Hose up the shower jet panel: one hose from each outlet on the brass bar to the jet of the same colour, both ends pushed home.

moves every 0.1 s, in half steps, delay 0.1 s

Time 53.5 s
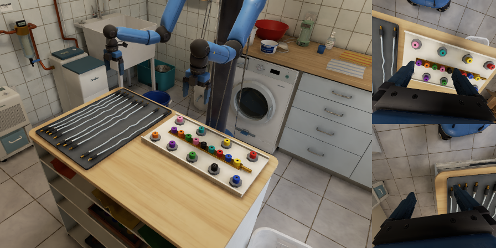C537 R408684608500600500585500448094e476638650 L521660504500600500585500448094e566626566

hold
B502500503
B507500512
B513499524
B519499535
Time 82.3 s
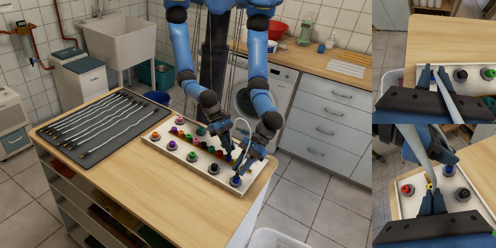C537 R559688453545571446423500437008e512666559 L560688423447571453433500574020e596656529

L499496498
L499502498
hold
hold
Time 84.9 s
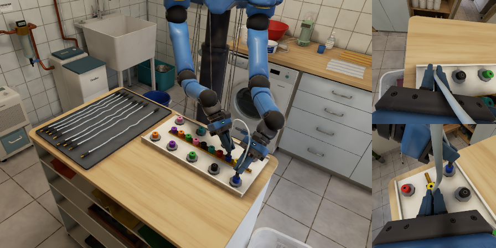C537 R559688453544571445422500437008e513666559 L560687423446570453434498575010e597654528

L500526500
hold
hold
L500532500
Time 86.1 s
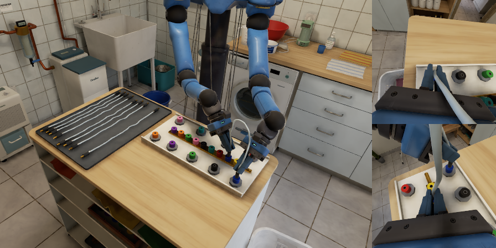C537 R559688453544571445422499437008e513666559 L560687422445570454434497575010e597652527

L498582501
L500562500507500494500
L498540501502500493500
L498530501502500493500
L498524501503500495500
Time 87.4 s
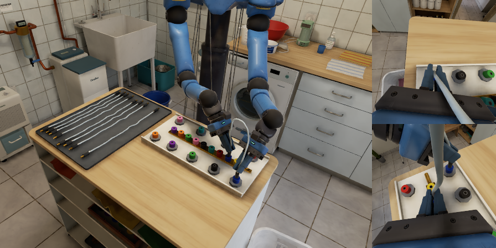C537 R559688453545571446423500437008e513666559 L559687423447571453433500575010e596656529

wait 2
L500512500
L502522499502500501500
L502530499506500500500
L499538498508500498500
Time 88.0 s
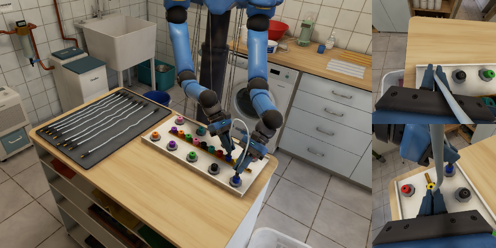C537 R559688453545571446423500437008e513666559 L559687423447570453433500575010e596656530

L499550498510500497500
L500558500510500497500
L500564500512500497500
L500570500
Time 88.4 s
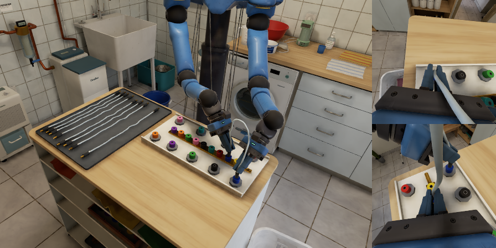C537 R559688453544571445422500437008e513666559 L559687423446570453433498574010e596654528

L501574502511500495500
L499576502513500495500
L499578502
hold
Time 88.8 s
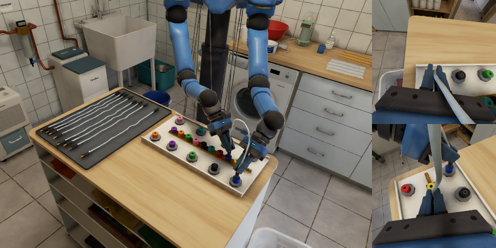C537 R559688453544571445422500437008e513666559 L560687423446570454433498575010e597653528

hold
L499582504510500491500
L499586504510502489500
L497586505512502491500
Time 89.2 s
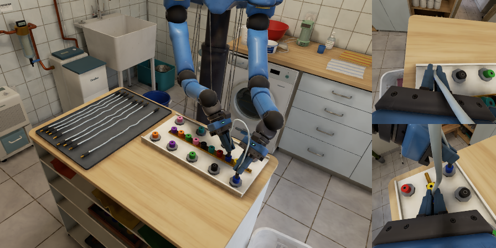C537 R559688453544571445422499437008e513666559 L560689423447571453433499575010e596654528

L499586504
L497590505514500492500
L497592505
R500512485502500499500 L500514485502500499500
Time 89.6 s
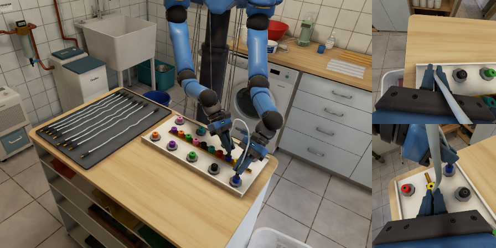C537 R559688453544571445422499437008e513666559 L560689423447571453434500575010e596654528

hold
R499512490
hold
hold
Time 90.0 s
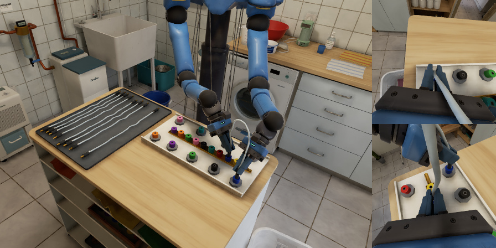C537 R559688453545571445422500437008e512666559 L559688422446571454434499575010e596655528

R498512494501500502513 L502516493501500498511
hold
hold
hold
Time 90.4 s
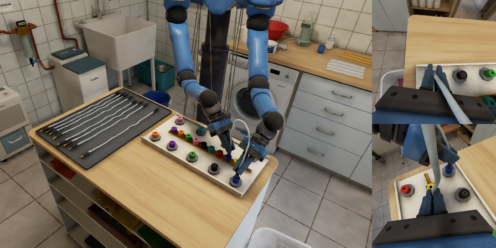C537 R559688453544571445422500437008e512666559 L559688422446571454434499575010e596654528

hold
hold
R498498500 L502512500
R486492516 L516506512
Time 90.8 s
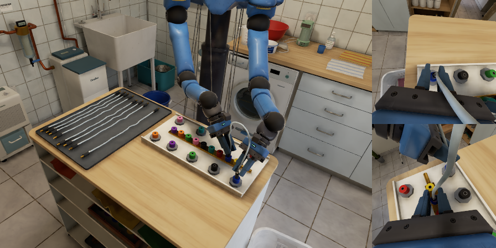C537 R559690452544571445422499437021e513666559 L560689422446571454434499575021e596654528

R471486532 L534496528
R466478544 L545486538
R465474542 L544474540
R462488522496496507500 L526482543501504502500
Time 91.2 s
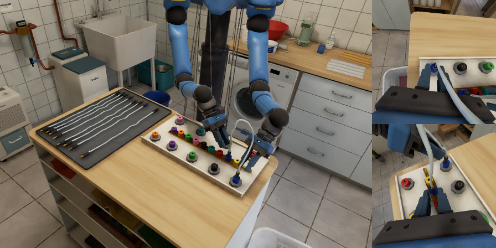C537 R552686459544571445422499437021e510671564 L567687428447571454434499575021e599660532

R452504500492490518500 L502498549505508503500
R424516485486482533500 L492506574507516502500
R396522479480476544500 L487508602507522504500
R382522483482472550500 L482506620509526504500
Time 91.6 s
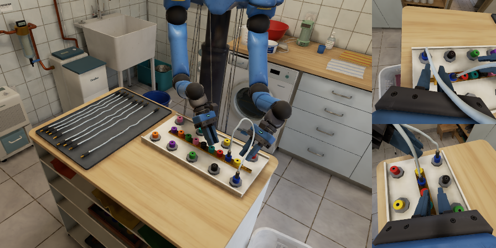C537 R538687459536574443431480430021e506673566 L568686442442572461441496580021e602668539

R379518488482470552500 L475504628509528502500
R376518491485468553500 L467506626506530500500
R374518493487468555500 L458508618504530499500
R372518494492468556500 L445512605504532499500
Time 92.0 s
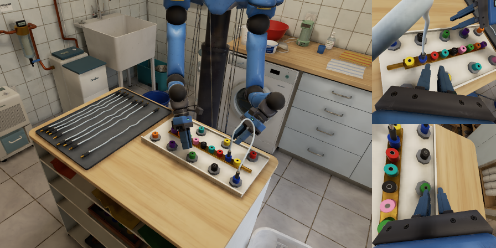C537 R511691456520577440464449422021e498674566 L562687470435573477458491590021e601679553

R373516496494466555500 L428514591504532501500
R373510498496466555500 L409516571502530501500
R371506498498468554500 L395516558500530500523
R372500500499468554500 L391510549498530501500
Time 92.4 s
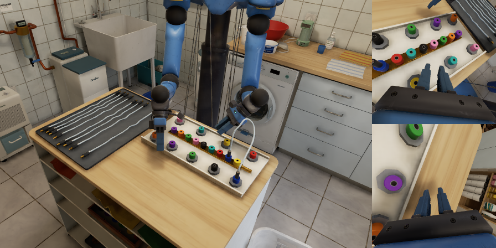C537 R482694455502579439509439421021e490674566 L545690488432573494480490597021e596684562

R372494502503470553500 L392506545497528503500
R373488504505472552500 L394500544497526503500
R376482507505474550500 L398494543494524502500
R375478512506476548500 L398488543494524502500
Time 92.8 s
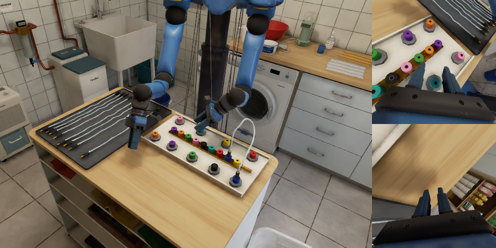C537 R453693456484578439549453426021e482672565 L521691498431573506501492600044e587683562

R375476514508478547500 L398486545495524503500
R376480516513480548500 L400490546495522503500
R380486515514482546500 L407498547495522503500
R393500511512484538500 L420510543495518503500
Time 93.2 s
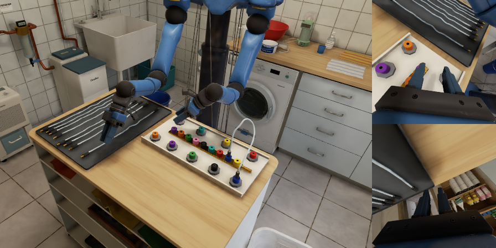C537 R425688459466573441573481434021e474670564 L498689509432572516519497598044e577680561

R413514506509488529500 L440520538497514503500
R446520498506492517500 L467524523499508502500
R476520494504496507500 L490522509498504501500
R495510495 L501512502
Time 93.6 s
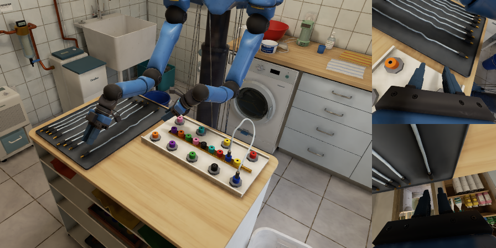C537 R409691459458571443580499440021e467666564 L487693515433571520528500596044e571679563

hold
hold
hold
hold
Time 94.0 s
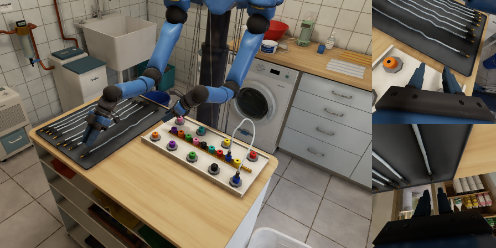C537 R408692459458570443580500441021e467666563 L487694515433572520529500596044e571680564

hold
R502500499 L501498502
R502500499
hold
hold
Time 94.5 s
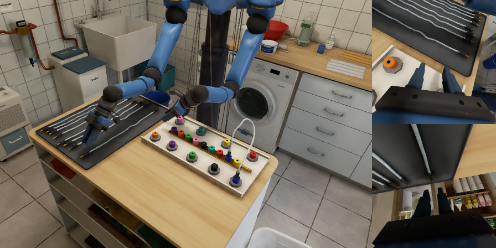C537 R409692459458570443580500440021e467666563 L487694516433572520529500596044e571680564

R495520497500502500500
R491542496
R493550496500502500500
R495546495
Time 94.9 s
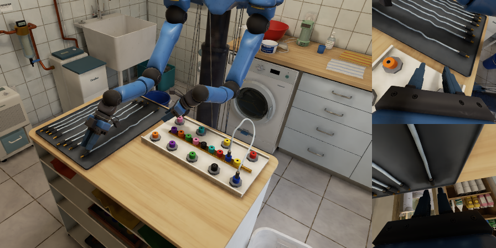C537 R407698458457570443580500440021e467666563 L487694516433572520529500596044e571680564

R498530499
R500516500
R501506502
hold
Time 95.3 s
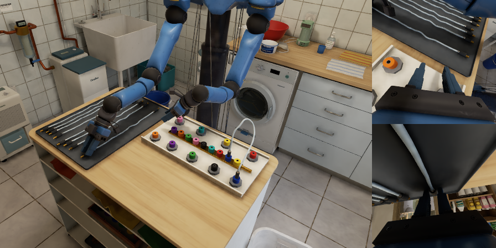C537 R407705457457570444579500439021e466665563 L487694516433572520529500596044e571680564

R500500500500500500479
hold
hold
hold
hold
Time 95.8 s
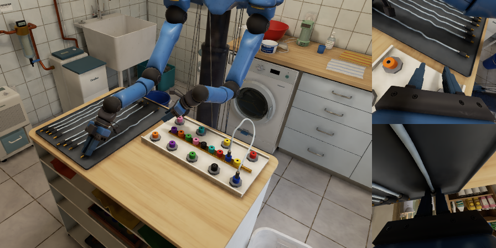C537 R407705457457570444579500439013e466665563 L487694516433572520529500596044e571680564

hold
R501480502
R503458505498504499500
R509426510489512488500
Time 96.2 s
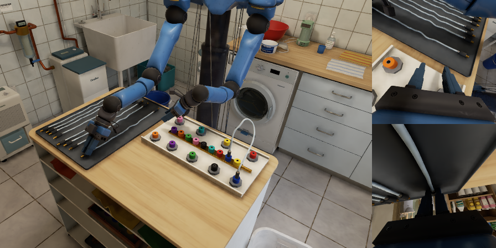C537 R407703457457570443579500439012e466665563 L487694515433572520529500596044e571680564

R514400515479520476500 L501500502
R520384522468528463500 L501502502
R525380526457534453500 L500504500
R531384531453538444500
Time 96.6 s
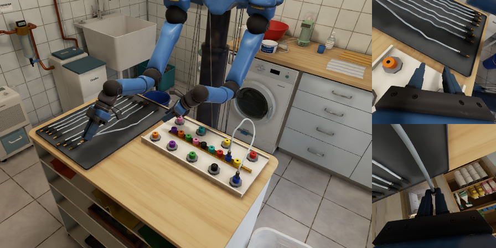C537 R409686460459569440571482432012e467667565 L487694516433572520529500596044e571680564

R533390533452538436500 L500502500
R538398536451534432500 L500504500
R541404539453532430500 L500506500501500502500
R544406542456530425500 L498504501
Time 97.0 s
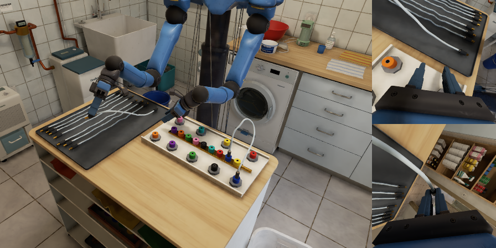C537 R418659468471559425525429434012e466671569 L487695515433572520529500596044e571680564

R547410546457526422500 L500502500
R550416549462522423500 L500502500
R550420551466518424500 L500504500
R547434548472512433500 L500504500
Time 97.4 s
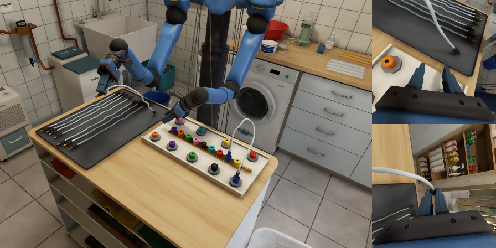C537 R428639478485545412467414461012e464673573 L487696515432571520529500596044e572680564

R541450539480508445500 L500504500
R527466526486504462500
R517478516492502475500
R508490508
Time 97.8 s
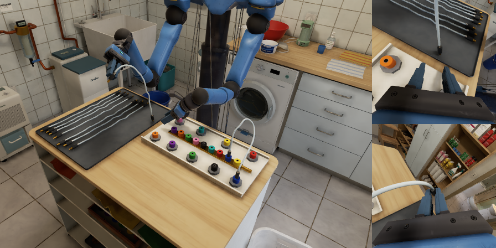C537 R437627487495535406432430478012e463675577 L487697515432571520529500596044e572680564

hold
hold
hold
hold
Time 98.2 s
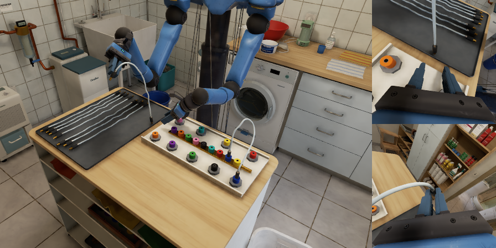C537 R438626488496534406428433479012e463675577 L487697515432571520529500596044e572680564

L494502502502500499500
L469510506512500491500
R500500500499500498500 L440516509523500484490
R498500501 L433512513516500490500
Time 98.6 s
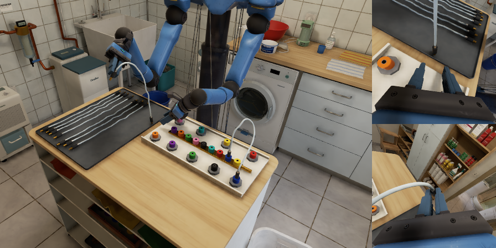C537 R438626488496534406428433479012e463675577 L485698515433571522529498596044e569678563

L444508515505500497482
L464506511
L483502506
L495498503
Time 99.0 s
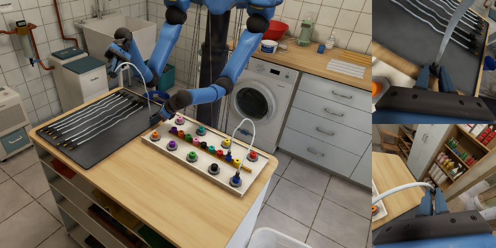C537 R437626488496533406428434479012e463675577 L471701518438573529529486595026e561672559

hold
L500500500
L500500500500500500474
hold
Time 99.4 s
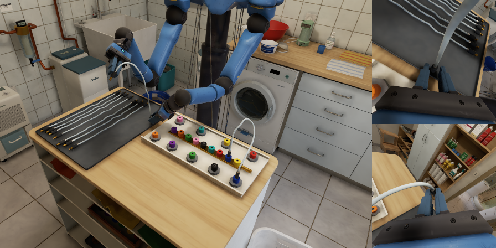C537 R438626488496533406428434479012e463675577 L471701519438573529528487595026e560672560

hold
hold
hold
L500500500
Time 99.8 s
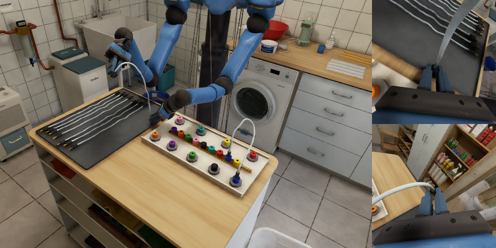C537 R438626488496533406428434479012e463675577 L471701519438573529528487595016e560672560

hold
hold
R512506497501500498500 L500484500
R528514495505498495500 L505464495500498500500
R555528490510496491500 L525442483500494500500
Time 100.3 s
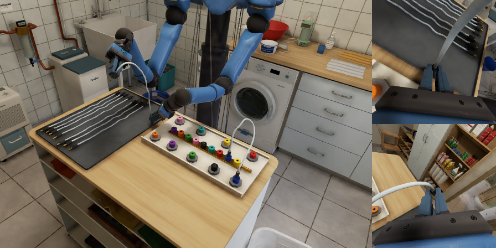C537 R439627487497534406427435478012e464675577 L471698519438573529528486595013e560672559

R580544483515494486500 L549430473498488501500
R593550482516492483500 L577448463498482501500
R591550485518492483500 L599476458498478501500
R586548488517492485500 L607498458498474501500
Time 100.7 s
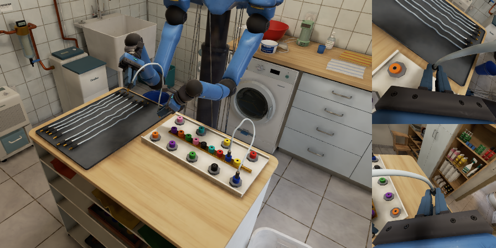C537 R457637484506544411422446468012e471678576 L484687512435573520517488598013e565674558

R582548489515492486500 L610506461498472501500
R582550491515492486500 L610506463498472499500
R587550492515490488500 L610504463498472499500
R591548491515490488500 L610500461498472499500
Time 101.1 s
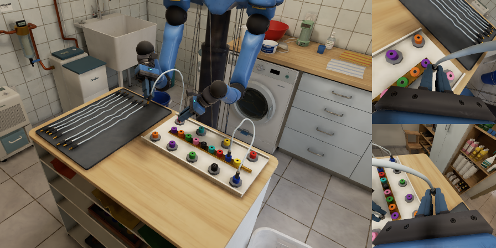C537 R475648481516554417419459458012e480680576 L508687503432573504496490599013e579681562

R594546486517490485500 L611496459497470497500
R595544484517492485500 L613490456498468494500
R594540482515492488500 L611488457499468496500
R594536480515492488500 L610484455497468497500
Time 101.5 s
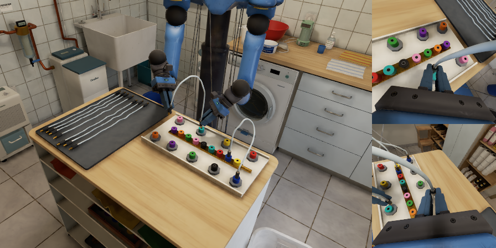C537 R494658479526561425419472449012e487681576 L530686495434575490476492597013e589685565

R594532480515492488500 L610482453495466497500
R594528480514492490500 L609480451496464499500
R592526480512494491500 L607478452496464499500
R584526482512494491500 L607474452494464500500
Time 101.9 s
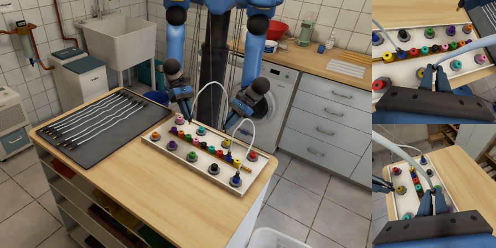C537 R518666473537567435420487441012e495679573 L558681483441575469448495586013e597686565

R575530487510494491500 L608474454492464500500
R572536490511496493500 L608482455492464502500
R568544491509496496500 L602496461494466502500
R554552492507498496500 L579518469494474500500
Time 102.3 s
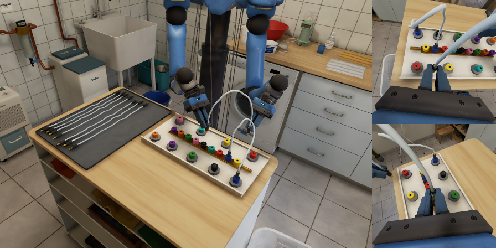C537 R535674470543570443422497437012e501677570 L582677473452572450427498569013e604685564

R538554494505498497500 L552536478496482499500
R518538497 L526536489
R506522500 L505526497
L498514501500498500500
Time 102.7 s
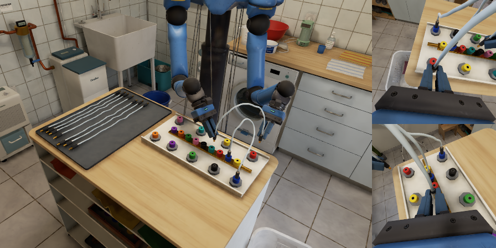C537 R542683469545571446423500436012e504678571 L592683469457571444420500560013e607687567

hold
hold
R500500500
R503502495 L497500497
R521508476 L481506474
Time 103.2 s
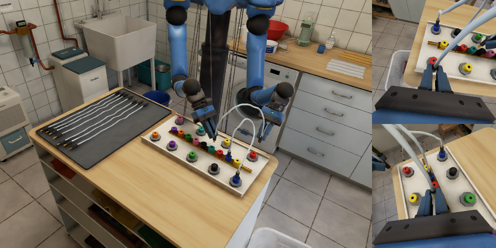C537 R542685469545571446423500436012e504678572 L592685469458571443420500560013e606687568

R537516458498500501500 L465514451
R530520463 L469520459502502499500
R515520480 L484520479
R507516494 L497516495
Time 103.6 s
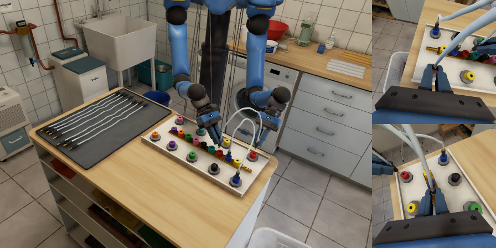C537 R547687463545571446423500436012e507675568 L587687462458571444420500560013e605685563

R502512501 L498514501
R499514504 L499516502
R498518501 L501518502
R500520500 L502518501
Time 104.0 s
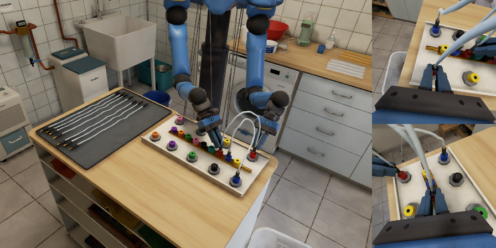C537 R549691461545570445423500436012e507675568 L585691461457571444420500560013e604686564

R500520500 L502520499
R500520500 L502520499
R500520500504500501500
hold
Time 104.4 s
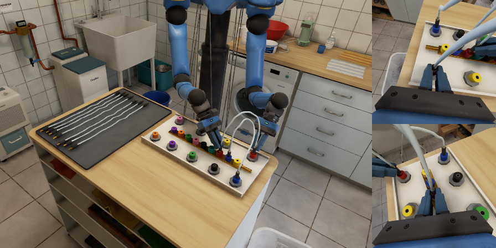C537 R549692461546569444423499436012e506675569 L585693461457570443420500560013e604686566

hold
hold
R500514500505500503510 L502514499504498499510
R500512500505500503508 L502514499504500499508
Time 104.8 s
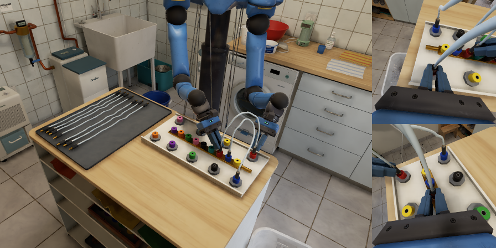C537 R549693461546569444423500437013e506676569 L585693461457570443420500560013e605686566

hold
hold
hold
hold
